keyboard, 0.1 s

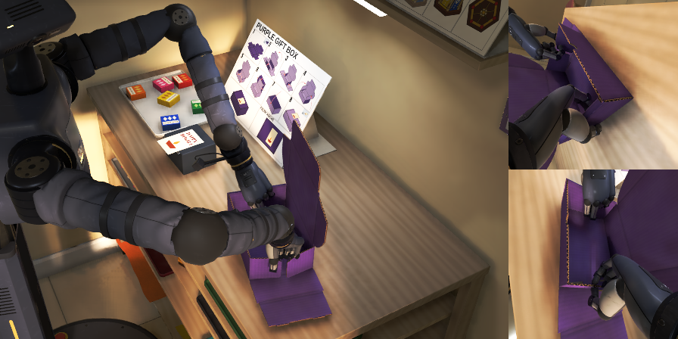R 52 1141 1072, -9 98 -17, 32 19 93, 0, tips 14 37 105, 20 52 103, 7 45 62, -10 43 56, -22 42 50. L 18 1155 1306, 32 89 31, -32 -21 92, 14, tips 12 -27 124, 23 -55 123, 7 -57 123, -11 -42 49, -23 -42 52. Base. Camera 1178, 0 62 79, 100 0 0

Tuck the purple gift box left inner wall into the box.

L> f2 x14 ring 0 0 1
